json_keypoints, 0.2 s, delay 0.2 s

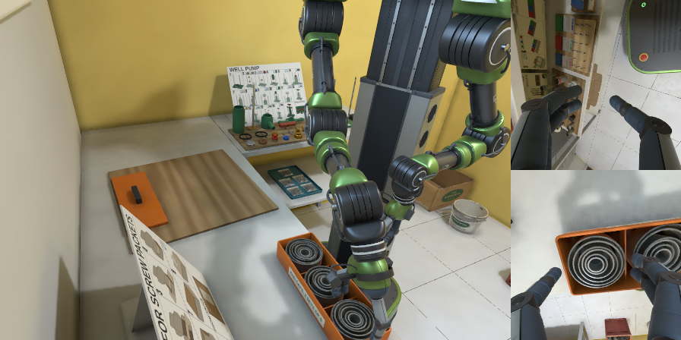R 563 292 873, 0 0 -100, -41 -91 0, 100, tips 0 -59 145, 12 58 147, -12 58 147. L 218 184 778, 44 -12 -89, -86 22 -46, 40, tips 0 29 145, 12 -28 147, -12 -28 147. Base. Camera 1026 439 1450, -62 -60 -51, -71 70 4
{"right": {"points": [562.6, 293.0, 992.9, 587.1, 347.3, 872.7, 538.1, 237.6, 873.2], "thumb": [0.0, -59.4, 145.1], "index": [11.5, 57.8, 146.7], "middle": [-11.5, 58.0, 146.7]}, "left": {"points": [165.3, 198.3, 885.1, 192.5, 191.1, 764.7, 243.8, 177.8, 791.8], "thumb": [0.0, 28.7, 145.4], "index": [11.5, -27.9, 146.8], "middle": [-11.5, -27.9, 146.8]}, "base": [0.0, 0.0, 0.000]}

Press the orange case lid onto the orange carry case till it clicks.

{"right": {"points": [566.6, 264.4, 1005.8, 589.3, 314.9, 886.0, 545.3, 214.1, 885.7], "thumb": [0.0, -53.4, 145.1], "index": [11.5, 52.8, 146.7], "middle": [-11.5, 53.0, 146.7]}, "left": {"points": [165.3, 198.0, 885.2, 192.5, 190.9, 764.9, 243.7, 177.7, 791.9], "thumb": [0.0, 28.9, 145.4], "index": [11.5, -27.6, 146.9], "middle": [-11.5, -27.6, 146.9]}, "base": [0.1, -0.1, 0.000]}
